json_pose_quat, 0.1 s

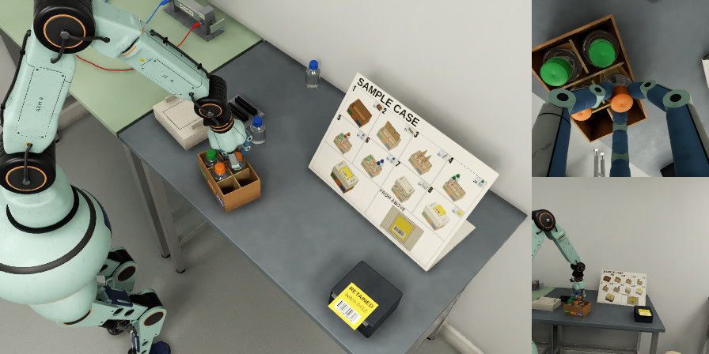R 418 -157 105, 20 0 -98, 52 -85 11, 20, tips 0 -17 146, 15 9 146, -17 9 146. Base. Camera -41 -926 1217, 35 48 -80, 80 -60 -1
{"arm": {"position": [0.418, -0.157, 0.105], "rotation": [0.031, 0.956, 0.276, 0.098], "gripper": 0.020, "thumb": [0.000, -0.017, 0.146], "index": [0.015, 0.009, 0.146], "middle": [-0.017, 0.009, 0.146]}, "base": [0.000, 0.000, 0.000]}

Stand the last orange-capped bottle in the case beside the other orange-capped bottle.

{"arm": {"position": [0.418, -0.157, 0.095], "rotation": [0.031, 0.955, 0.276, 0.099], "gripper": 0.005, "thumb": [0.000, -0.001, 0.137], "index": [-0.005, -0.001, 0.135], "middle": [0.005, -0.004, 0.132]}}
